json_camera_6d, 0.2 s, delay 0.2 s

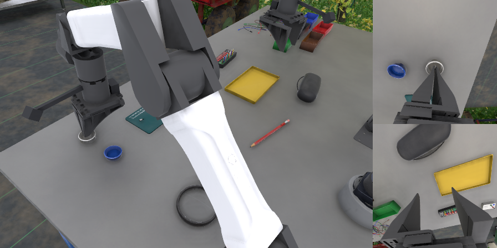R 330 -256 792, -7 73 68, -71 44 -55, 75. L -239 19 584, -8 72 69, -63 -57 52, 4. Camera 448, 7 -74 -67
{"right": {"position": [0.330, -0.256, 0.792], "rotation": [0.704, 0.519, -0.485, -0.706, 0.440, -0.555], "gripper": 0.075}, "left": {"position": [-0.239, 0.019, 0.584], "rotation": [-0.769, 0.393, -0.503, -0.634, -0.569, 0.524], "gripper": 0.004}}

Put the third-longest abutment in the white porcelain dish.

{"right": {"position": [0.330, -0.256, 0.792], "rotation": [0.704, 0.519, -0.484, -0.706, 0.440, -0.555], "gripper": 0.075}, "left": {"position": [-0.241, 0.025, 0.589], "rotation": [-0.769, 0.394, -0.504, -0.635, -0.569, 0.523], "gripper": 0.000}}
